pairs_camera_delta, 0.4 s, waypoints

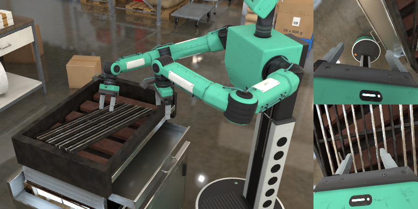R -265 17 1839, -15 99 3, -73 -13 67, 72. L 26 21 1510, 0 85 52, -32 -50 81, 110. Camera 2017, 1 -85 -52

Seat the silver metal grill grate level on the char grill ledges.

R: position x=-28 y=+57 z=-8 rotation rx=-0.1 ry=+0.1 rz=+0.9 | L: position x=+0 y=+0 z=+0 rotation rx=+0.0 ry=+0.0 rz=+0.1
